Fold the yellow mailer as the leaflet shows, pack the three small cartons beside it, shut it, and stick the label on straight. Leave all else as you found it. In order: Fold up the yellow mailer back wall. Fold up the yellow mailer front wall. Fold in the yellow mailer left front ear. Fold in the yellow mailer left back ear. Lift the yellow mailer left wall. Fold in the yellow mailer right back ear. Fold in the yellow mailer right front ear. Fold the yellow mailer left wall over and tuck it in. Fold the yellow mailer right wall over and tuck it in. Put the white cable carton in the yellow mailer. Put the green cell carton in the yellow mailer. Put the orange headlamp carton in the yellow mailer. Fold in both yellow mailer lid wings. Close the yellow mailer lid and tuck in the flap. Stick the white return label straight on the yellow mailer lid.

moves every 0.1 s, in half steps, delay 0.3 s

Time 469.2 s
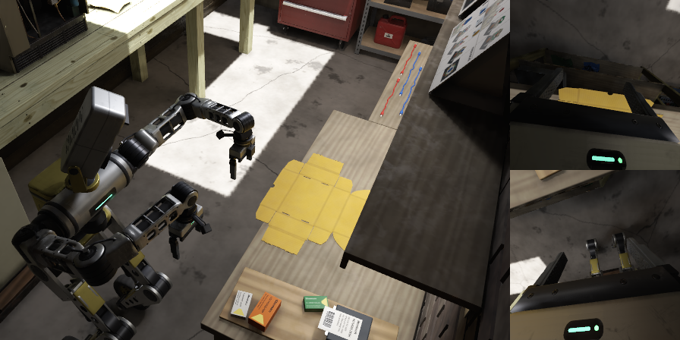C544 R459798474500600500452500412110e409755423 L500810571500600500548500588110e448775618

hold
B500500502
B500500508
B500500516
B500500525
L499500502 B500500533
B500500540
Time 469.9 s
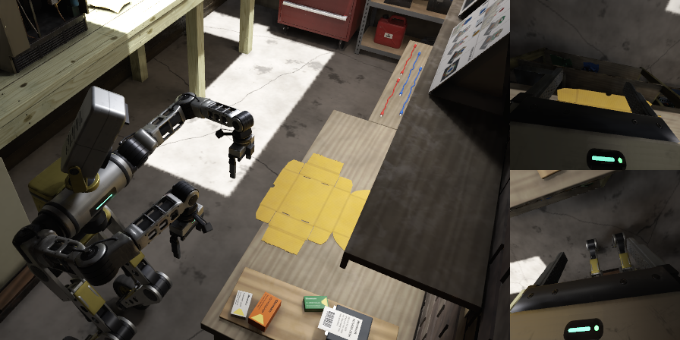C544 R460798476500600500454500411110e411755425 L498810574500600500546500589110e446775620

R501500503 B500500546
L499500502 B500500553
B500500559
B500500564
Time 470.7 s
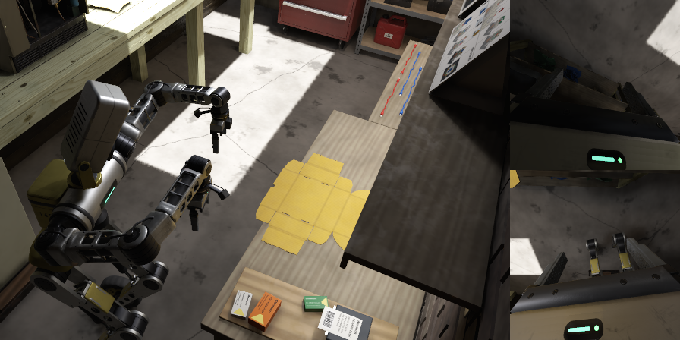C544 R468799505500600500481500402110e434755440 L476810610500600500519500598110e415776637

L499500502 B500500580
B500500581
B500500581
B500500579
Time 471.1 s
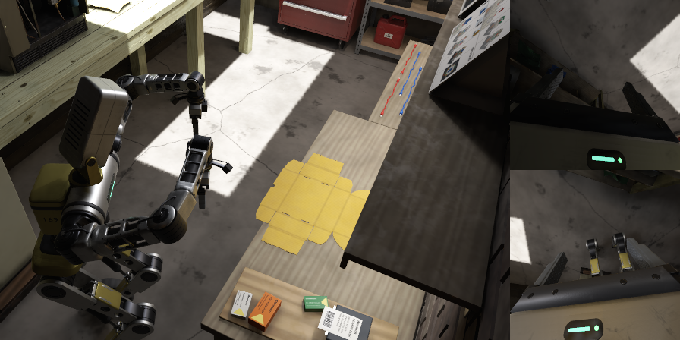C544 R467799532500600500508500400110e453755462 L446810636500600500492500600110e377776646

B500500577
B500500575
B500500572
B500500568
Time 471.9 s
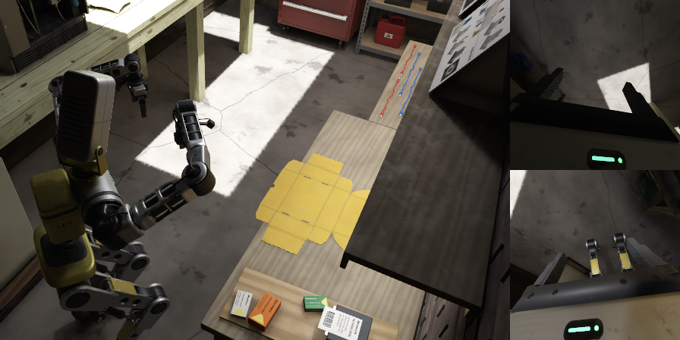C544 R448798575500600500552500414110e467755506 L384810658500600500448500585110e318776636

B500500538
B500500531
B500500523
R501500498 L501500498 B500500514
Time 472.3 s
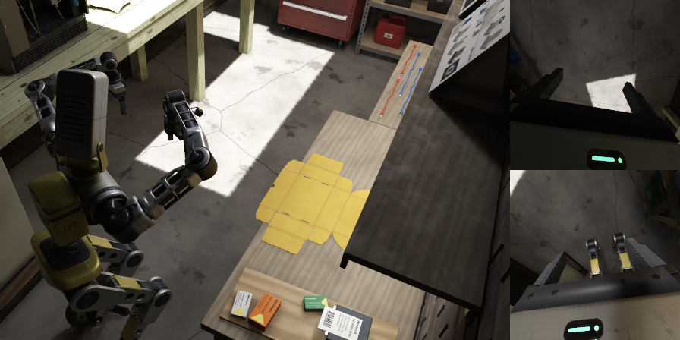C544 R439798586500600500564500423110e468755521 L364810659500600500436500577110e301775628

L503500499 B500500506
B504500501
B511500500
B521500500
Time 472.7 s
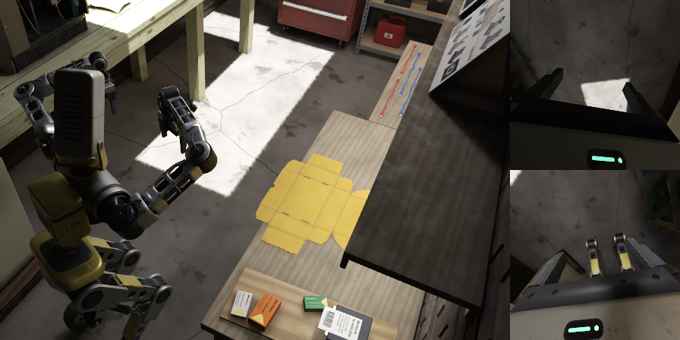C544 R436798589500600500567500426110e467755525 L357810659500600500433500574110e296775625

B531500500
B539500500
B546500500
B553500500
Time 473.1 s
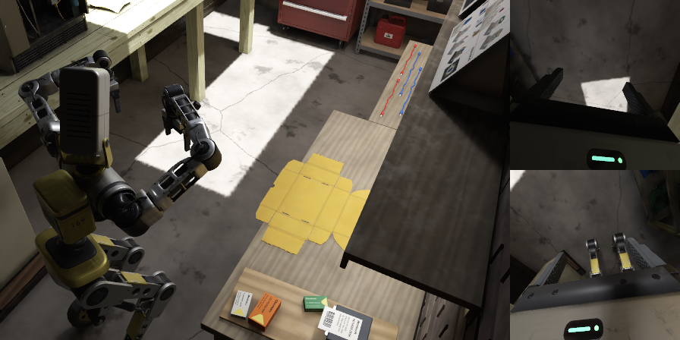C544 R442798595500600500567500426110e474755531 L363810664500600500433500574110e302775631

B558500500
B562500500
B565500500
B567500500
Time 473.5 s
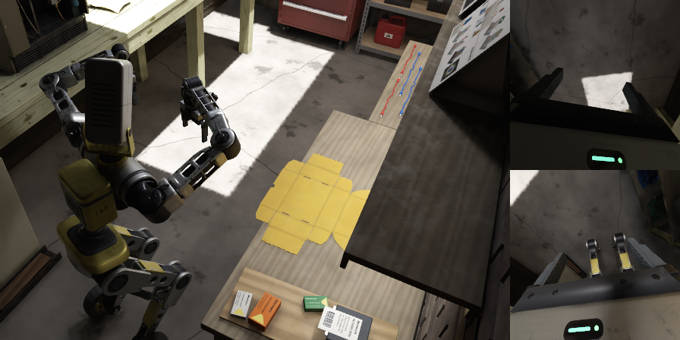C544 R459798610500600500567500426110e491755547 L380810680500600500433500574110e320775646

B567500500
B566500500
B563500500
B559500500
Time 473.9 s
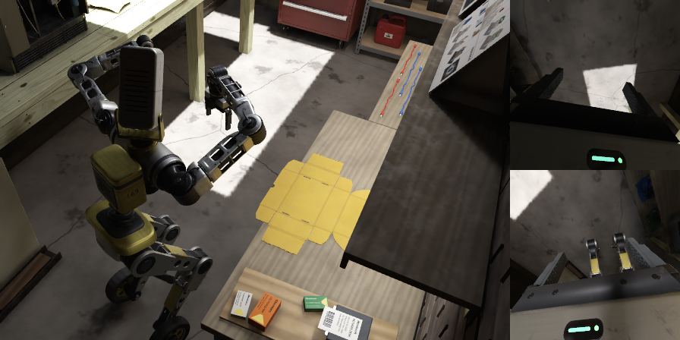C544 R478798628500600500567500426110e507755561 L399810698500600500433500574110e336775661

B554500500
B548500500
B541500500
B532500500
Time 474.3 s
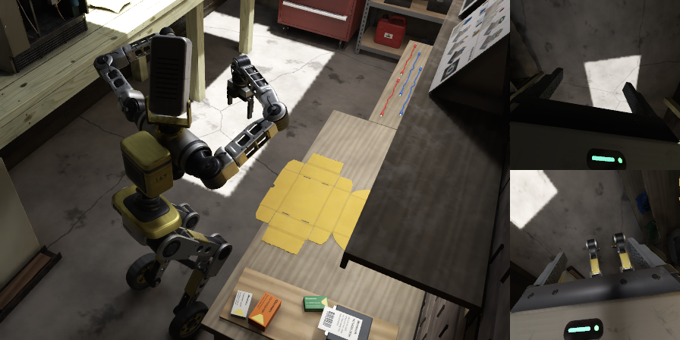C544 R501799648500600500567500426110e533755585 L422810718500600500433500574110e361775684

B524500500
B515500500
hold
B500500496
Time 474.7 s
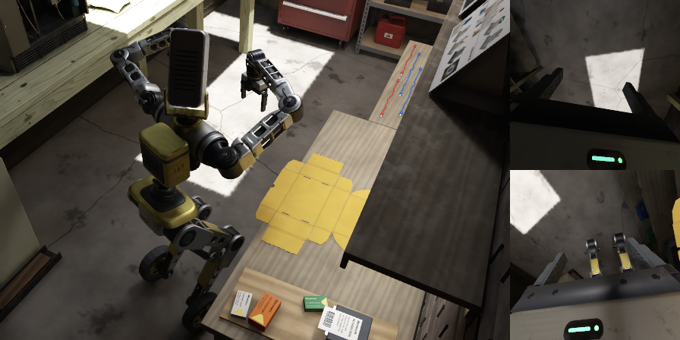C544 R512799659500600500567500426110e544755595 L433810728500600500433500574110e373775695

B499500488
B500500479
R503500499 L503500499 B501500471
B501500464
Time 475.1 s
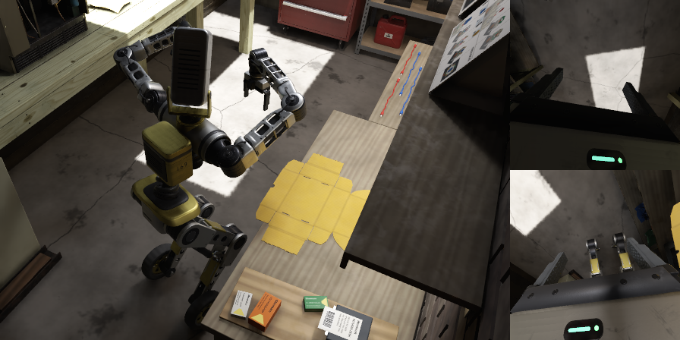C544 R513798659500600500567500425110e545755595 L435810729500600500433500575110e374775696

L502500501 B500500456
L502500501 B500500449
R501500498 B500500443
B500500437
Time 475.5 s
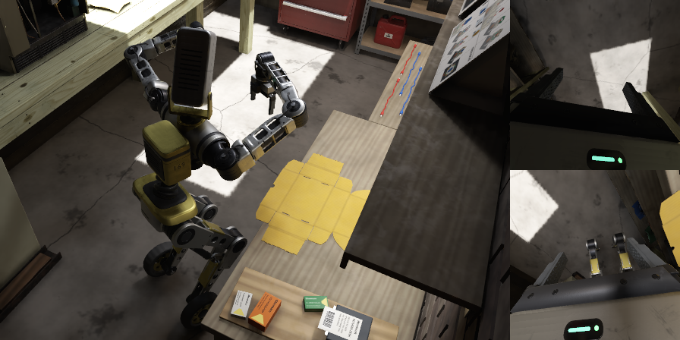C544 R522798650500600500557500418110e545755583 L453810729500600500443500582110e388775704

B500500432
B500500428
L503500499 B500500425
B500500423
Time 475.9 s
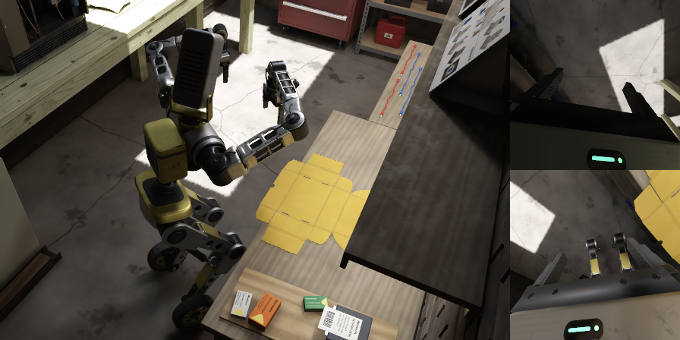C544 R533798634500600500540500409110e543755563 L480810725500600500459500591110e412775712

B500500421
B500500420
B500500420
B500500421
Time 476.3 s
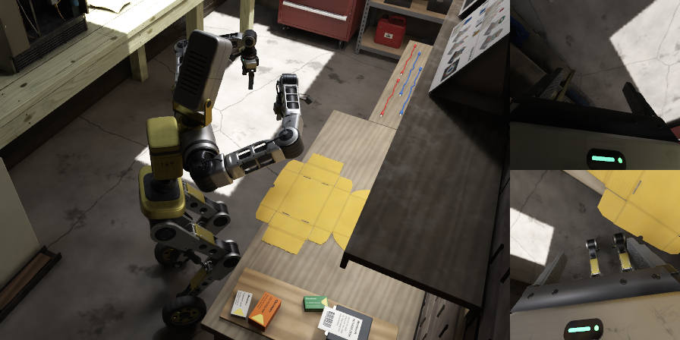C544 R542798611500600500518500402110e535755540 L513810712500600500482500598110e444774716

B500500424
B500500427
R500500500 B500500430
B500500435
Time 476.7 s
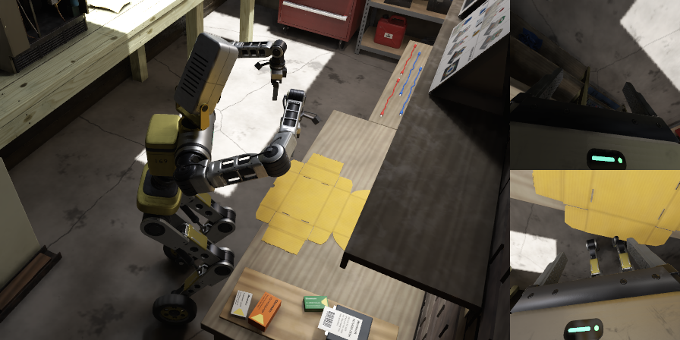C544 R545798590500600500496500400110e525755524 L539810695500600500504500600110e468774714

L499500502 B500500440
B500500446
B500500453
B500500461
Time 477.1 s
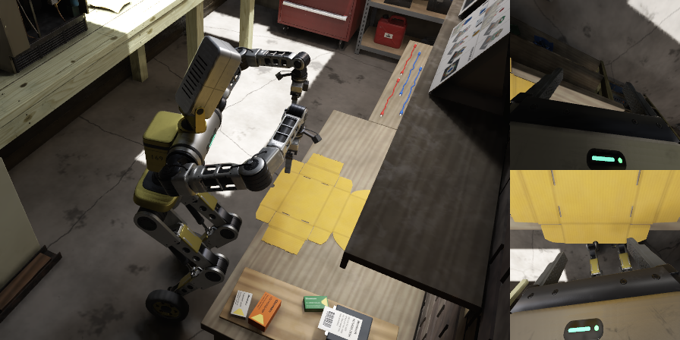C544 R544798566500600500473500404110e506755505 L561810670500600500527500596110e501775704

L499500502 B500500468
B500500476
R501500503 B500500484
L499500502 B500500492
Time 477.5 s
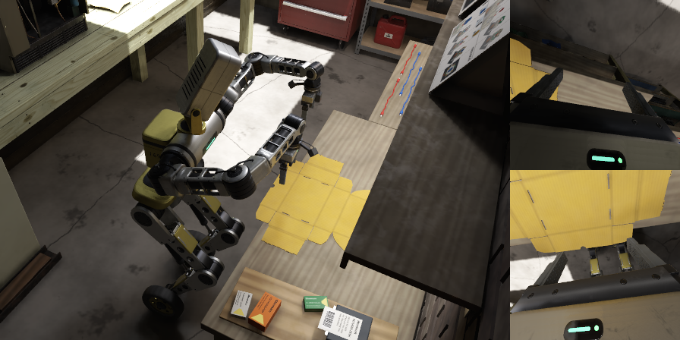C544 R540798554500600500461500408110e496755498 L571810655500600500539500592110e515775696

hold
hold
hold
hold
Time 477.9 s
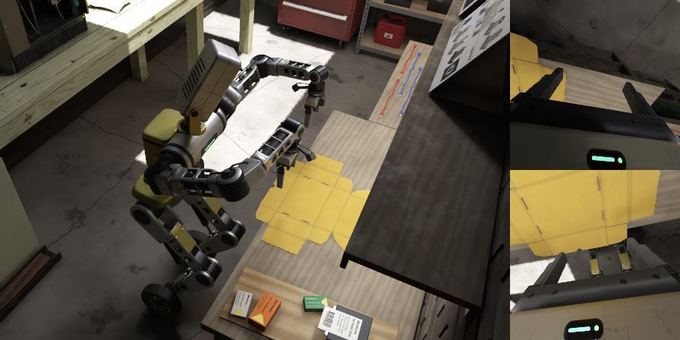C544 R539798551500600500458500409110e493755497 L573810651500600500542500591110e518775694

hold
L503500499501502498500
L507500500502504497500
L513500498502510492500
L521500496504514489500
L528500496506518485500
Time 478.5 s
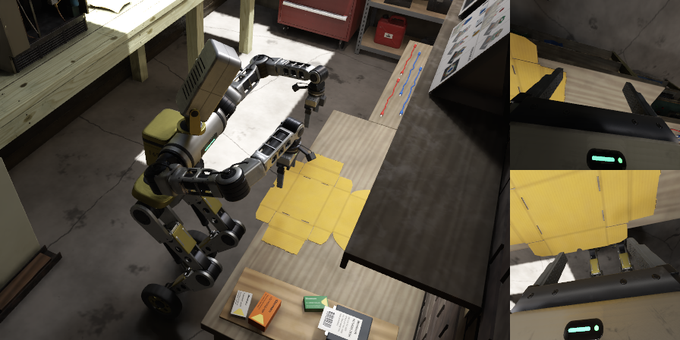C544 R539798551500600500458500409110e493755497 L574810651501600501543499590110e518775694

L534498494507524483500
L540496491509530480500
L547494488514534476500
L550492485516540472500
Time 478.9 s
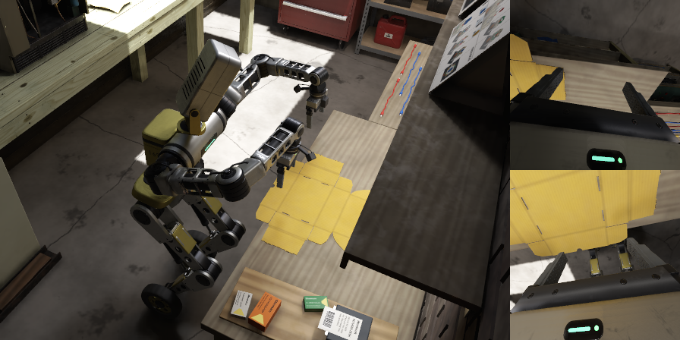C544 R539798551500600500458500409110e493755497 L580810650512599504555490583110e519773693

L553488480519546472500
L559482474523550469500
L562476465528556468500
L562474458532562465500e518496485
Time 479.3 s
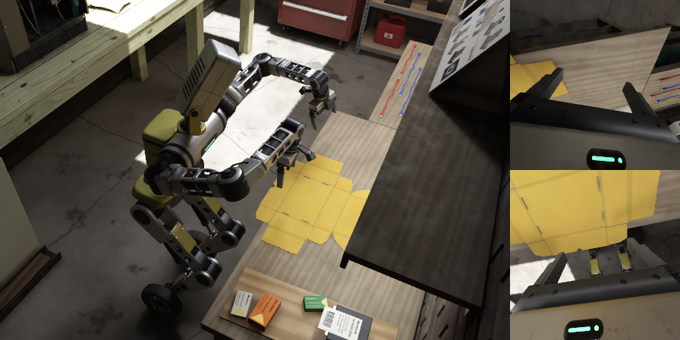C544 R539798551500600500458500409110e493755497 L591808647534594509573468560110e521771691

L561468448536566463500
L558464437542570460500
L553458422548574458500
L545456408553578457500e521496480
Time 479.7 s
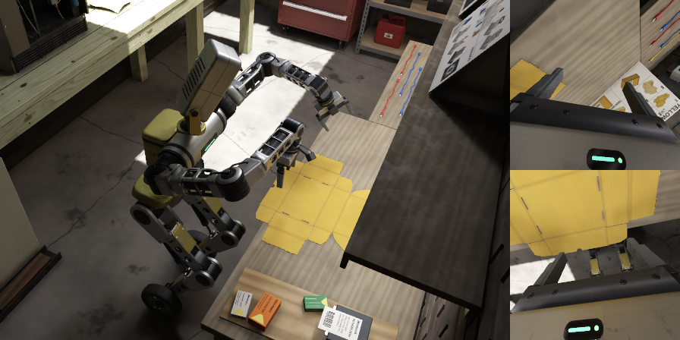C544 R539798551500600500458500409110e493755497 L605803637561579508578439511110e525769687

L539448393555582449500e520500482
L533432392548578442500e513504489
L525414406532566438500e505510499
L515406427520558438500e499516506
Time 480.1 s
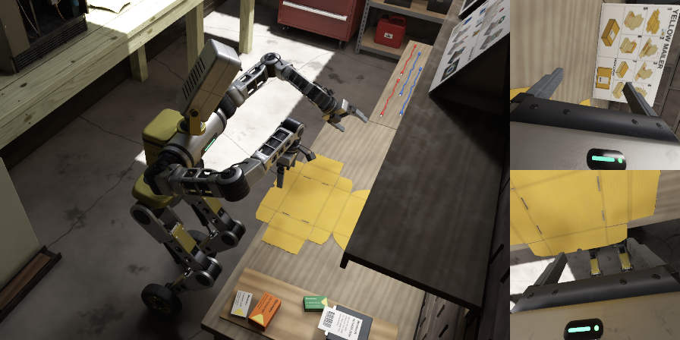C544 R539799551500600500458500409110e493755497 L615793617584553490540427445110e530767683

L500404440518554438500e493516512
L484408444519552437500e493520512
L470416448524550435500
L456430453530548434500
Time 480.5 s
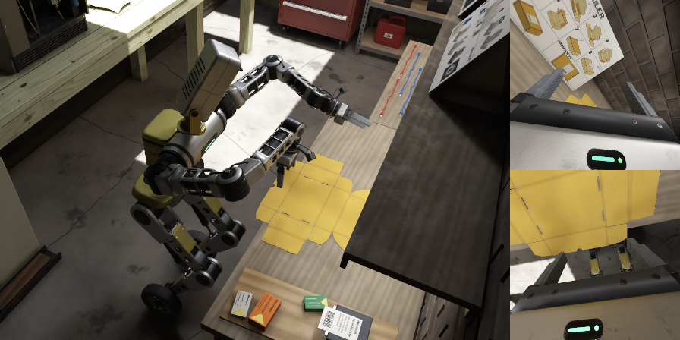C544 R539798551500600500458500409110e493755497 L618773599588517456475437426110e530769683

L441446458532546433500
L432466465534544434500
L428484469538544434500
L424504476542544436500
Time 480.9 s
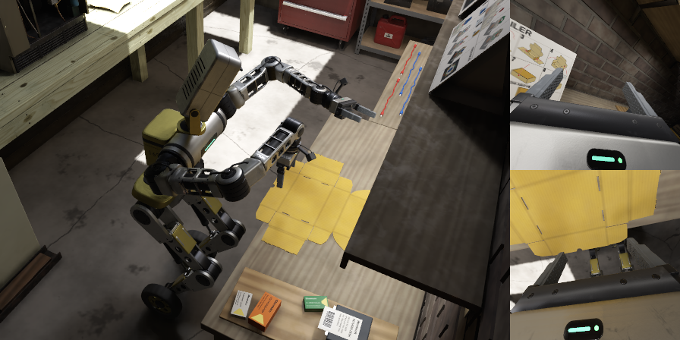C544 R539798551500600500458500409110e493755497 L609757588567490427426480436110e529772685

L424524479546542434500
L433546477553540429500
L449564472561540424500e514498488
L464578474564538426500e525498477
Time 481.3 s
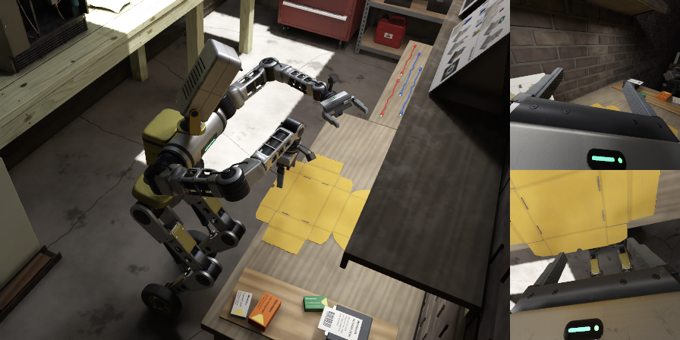C544 R539798551500600500458500409110e493755497 L592758582533492406414539466110e527775687

L478588487564536431500
L490588501561536436500
L503586515560534440500
L511584525559532447500e520498477
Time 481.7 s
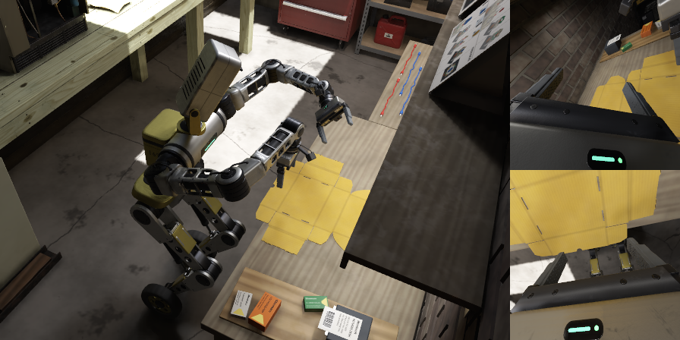C544 R539798551500600500458500409110e493755497 L583774577509527404449584519110e531774683

L517576533557530454500e520502477
L524570542556528461500e522500474
L528558547555526465500e519498476
L532548549552524470500e515496479
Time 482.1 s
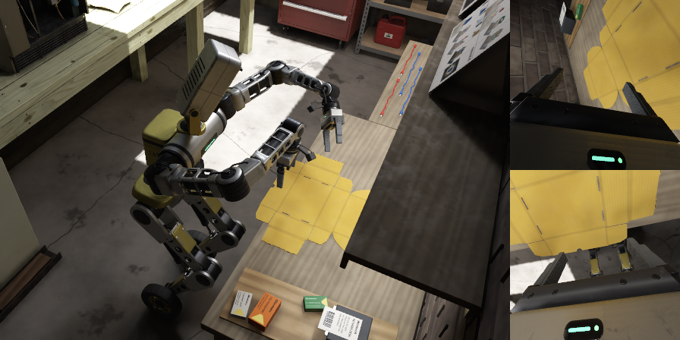C544 R539798551500600500458500409110e493755497 L585793583506564423495577564110e536773678

L531540550547522474500e514498480
L529532549543518479500e513500482
L527522546540514484500e513502482
L524516542536512486500e512502484
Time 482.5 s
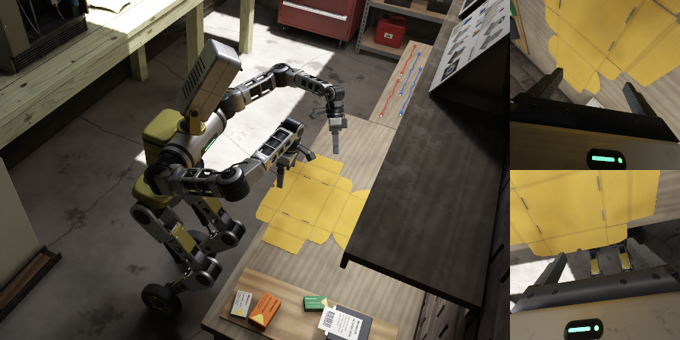C544 R539799551500600500458500409110e493755497 L591803592511585448522548585110e539773674

L520512537532512489500e507500488
L516508535527508490500e506500490
L513506529523506493500e505500491
L511502520516506496500e504500493
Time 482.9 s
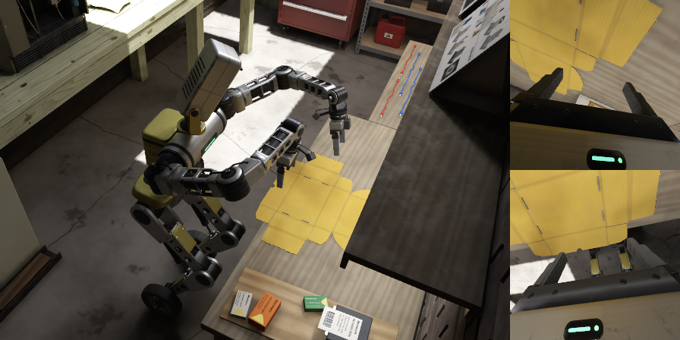C544 R539799551500600500458500409110e493755497 L597808603518595476538516591110e542773670

L510502515513504498500e504500493
L506502510508502498500
hold
hold
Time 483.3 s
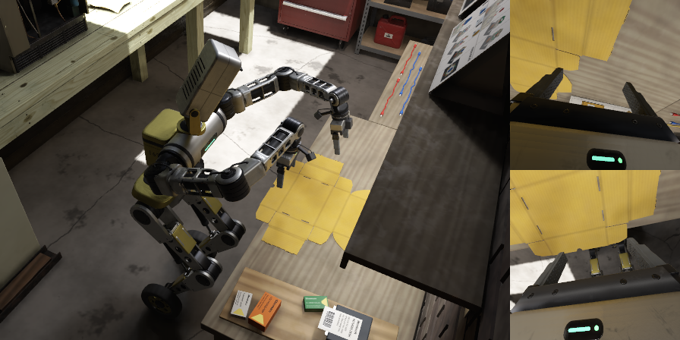C544 R539798551500600500458500409110e493755497 L600809608521597487542503591110e543773668

R504504493500500500473 L500502500500500500463
R523522458497500494500 L509516496
R543544419495500488460 L519532491500498500460
R551554400494500487472 L524540486500498500460
